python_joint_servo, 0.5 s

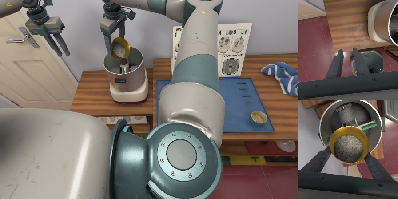R joints 91 18 -89 84 -91 80 4, 685 -2 268, 10 17 -98, -89 46 -1, 94. L joints 93 43 -88 100 -87 94 -123, 623 247 285, 0 0 -100, 0 -100 0, 29. Torso joints 792. Base. Camera 26 -210 767, 55 6 -83, 1 -100 -6
right.servo_j([1.588, 0.318, -1.549, 1.472, -1.583, 1.398, 0.067])
right.gripper.move(0.094)
left.servo_j([1.619, 0.751, -1.532, 1.737, -1.525, 1.634, -2.152])
left.gripper.move(0.029)
torso.move(0.792)
base.move(0.000, 0.000, 0.000)

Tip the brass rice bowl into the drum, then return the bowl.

right.servo_j([1.459, 0.569, -1.447, 1.758, -1.711, 1.074, 0.107])
right.gripper.move(0.084)
left.servo_j([1.618, 0.752, -1.532, 1.737, -1.526, 1.633, -2.153])
